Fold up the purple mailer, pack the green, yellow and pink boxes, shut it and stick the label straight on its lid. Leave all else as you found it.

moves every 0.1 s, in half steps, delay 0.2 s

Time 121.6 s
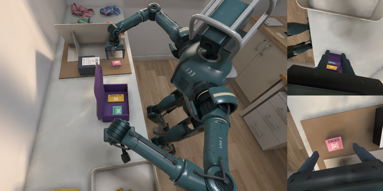C554 R468687460500600500403500474103e528618502 L490661304497597525401500488033e559610256

R503526501500498500483
R504554500500496500500
R503568501e491514495
R500560500e490508494
R500536500
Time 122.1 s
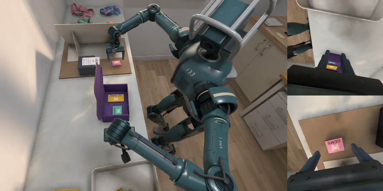C554 R468692460500600500404500473090e528619502 L490661304497597525401500488033e559610256

hold
hold
hold
R500500500500500500465
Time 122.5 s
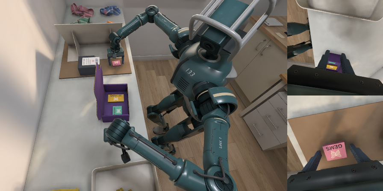C554 R468701460500600500404500473086e526621501 L490661304497597525401500488033e559610256

hold
hold
hold
hold
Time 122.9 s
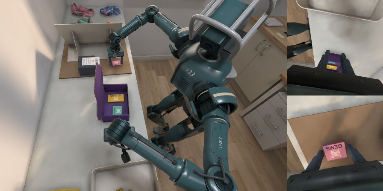C554 R468701460500600500404500473068e526621501 L490661304497597525401500488033e559610256

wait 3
R500500500500500500490
hold
R500492496
R500450482
R502404463
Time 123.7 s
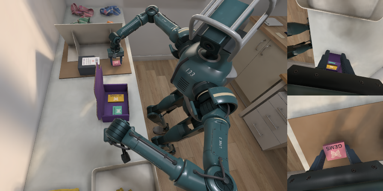C554 R468701460500600500404500473058e526621501 L490661304497597525401500488033e559610256

R506390444500502500500
R506400426500504500500
R507432403500506500500
R510462384499508498500e451464448
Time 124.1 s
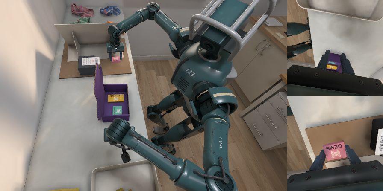C554 R469685453500600500404500473058e526616500 L490661304497597525401500488033e559610256

R512484374499510498500
R511494370500510500500
R510500369498510501500
R511502370498508501500
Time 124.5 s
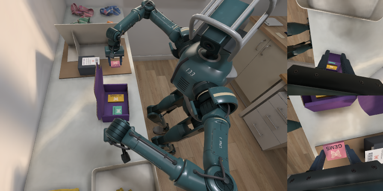C554 R471675431500600501402500479058e517609490 L490661304497597525401500488033e559609256

R511500370498508501500e451486404
R510502373498508501500e457488398
R509512380e464500402
R510522393e471508408
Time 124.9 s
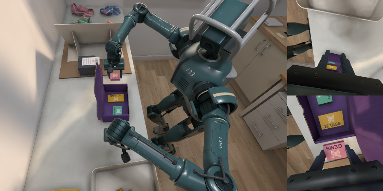C554 R475675400500600501401500486058e505606470 L490661304497597525401500488033e559610256

R506516435
R502506477
hold
hold
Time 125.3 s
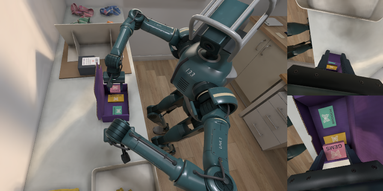C554 R477678382500600500401500488058e499607452 L490661304497597525401500488033e559610256

hold
hold
R499500503
hold
hold
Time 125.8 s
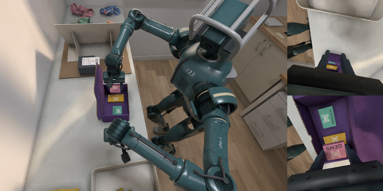C554 R477678382500600500401500487058e499607452 L490661304497597525401500488033e559610256

hold
R500518500
R500538500500502500500
R500554500
R500562500
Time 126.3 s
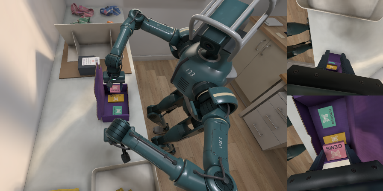C554 R476679382500600500401500487058e499608452 L490661304497597525401500488033e559610256

R500564500500500500500
R500558500
R500546500
R500532500
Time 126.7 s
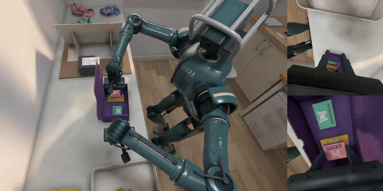C554 R476692382500600500401500488058e497614451 L490661304497597525401500488033e559610256

R500516500
hold
R500500500
hold
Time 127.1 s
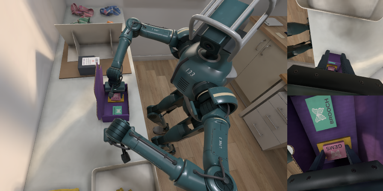C554 R476699382500600500401500488058e497618450 L490661304497597525401500488033e559610256

R500500500500500500510
hold
hold
hold
R500496500
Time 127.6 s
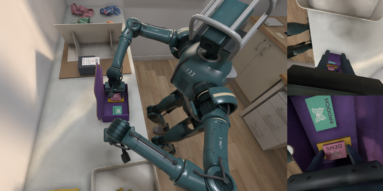C554 R476699382500600500401500488068e497618450 L490661304497597525401500488033e559610256

R500472500
R500444500
R500430500
R500430500
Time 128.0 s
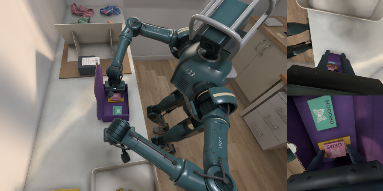C554 R476695382500600500401500488068e497617450 L490661304497597525401500488033e559610256

R500430500
R500436500e508464503
R500458500
hold
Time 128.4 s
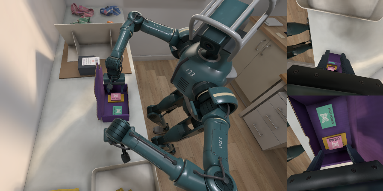C554 R476682382500600500401500488068e499610452 L490661304497597525401500488033e559610256

hold
hold
R502454499498500510460 L449476518491502527540
R501406497498500519460 L398452536481506552540
R488384493496500524460 L374438548476508565540e456464533
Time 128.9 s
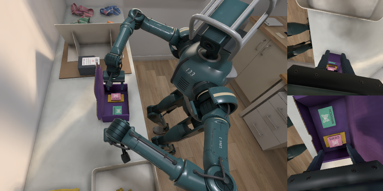C554 R476677382500600500401500488068e499607452 L490661304497597525401500488033e559610256

R473390486498500523500 L373436546478508564534e454464538
R460394477499500525500 L376436547481506553500e447466546
R450396471499500525460 L385440547487504542500e443470552
R446402471498500523460 L428462530492502524500
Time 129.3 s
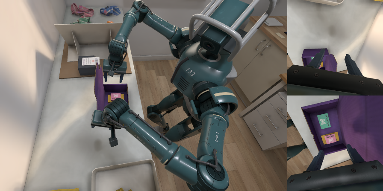C554 R475658381486599498402486488068e503596454 L470652311464592513407465495061e550603262

R445402469498500523460
R447402468498500519462 L496496500
R452410470498500510500
R469444482
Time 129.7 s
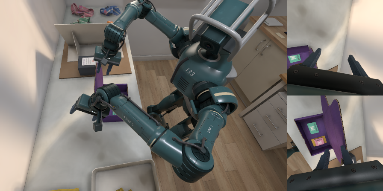C554 R463634374467594496406467489029e507587447 L451642318443582506418443502082e542599269

R490480494 L500502500
R500498500
hold
R498506501 L498508501
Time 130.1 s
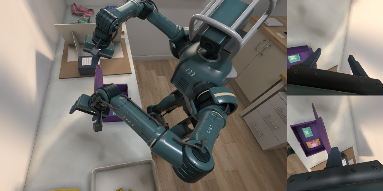C554 R456621370464593495408463489000e508584439 L451642318443582506418443501082e542599269

R496526506501500502500 L492550502500502500500
R496546511e494510516 L485588505
R501558506e493512517 L488572503500502500500
R510556502
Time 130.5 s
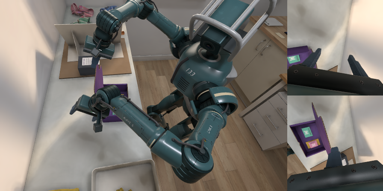C554 R456623370463593496408462489000e508585440 L450645318443582506418443502082e541601269

R520536504
R527516505
R533520504
R538526504
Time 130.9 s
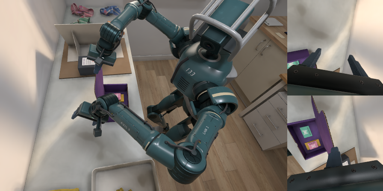C554 R458633371462592495408462489000e506587444 L449654318443582507418443503082e539604269

R542538504
R540550505
R533564504
R526566503
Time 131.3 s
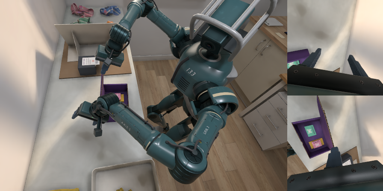C554 R466634372461592495409461489000e508585447 L449654319443582507418443503082e539604269

R521558501 L498500501
R512554501
R500554500
R490552498e490516494
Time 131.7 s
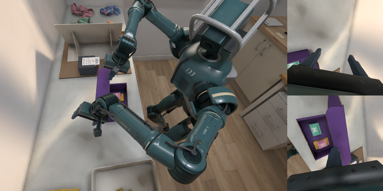C554 R472646373462592496408462489000e506588449 L449654318443582507418443503082e539604269

R486544498
R486534498
R503510501
R521482503
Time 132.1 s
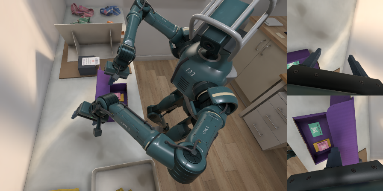C554 R472655373463593496408463489000e504591449 L449654319443582507418443503082e539604269

R532444502
R529422510
R516442546497498504500
R497476586497494508500
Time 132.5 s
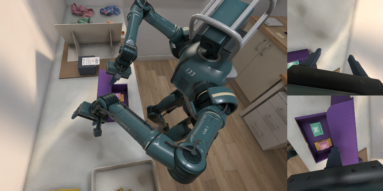C554 R475652373463593496408462489000e506589450 L449655319443582507418443503082e539604269

R488496608498494510500e534512610
R486498609498494510500e542518611
R482500604495492509500e547528606
R470506599495492509500
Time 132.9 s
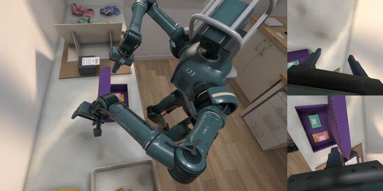C554 R475644389459591493410458487000e511588467 L449655319443582507418443503082e539604269

R444514581498494510500
R419524557498494510500
R402530536498494510500
R399532529498492510500
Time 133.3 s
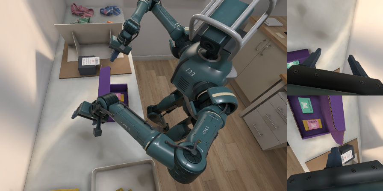C554 R468645409453587487414451483000e520595486 L449654319443582507418443503082e539604269

R397532526496492511500e481528494
R402530523495494509500e481522489
R438518514498496505500
R478506504
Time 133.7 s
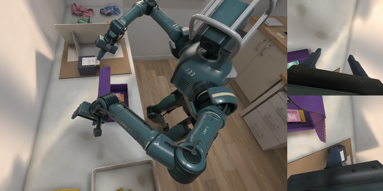C554 R447652415448584482419445480000e517603488 L449654319443582507418443503082e539604269

R498498496499500503500
hold
hold
hold
